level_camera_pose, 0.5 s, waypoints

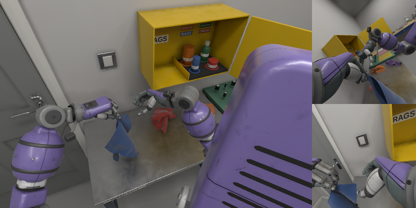R -65 506 487, -74 64 -22, -31 -3 95, 49, tips 15 17 124, 21 80 125, 4 82 125, -12 80 122. L -144 492 424, 40 87 30, -69 50 -52, 0, tips 13 -46 125, 22 -52 126, 4 -45 125, -13 -47 122. Base. Camera 824, 1 70 71, 100 -2 0
R484626372426564478469497595049t500500500i500500500m500500500r500500500 L464623356540587530431550448000t500500500i500500500m500500500r500500500 B500500500

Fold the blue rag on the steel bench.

R480626372443572462440495580050t500498500i500499500m500498500 Lt507459476i495527486m502511493
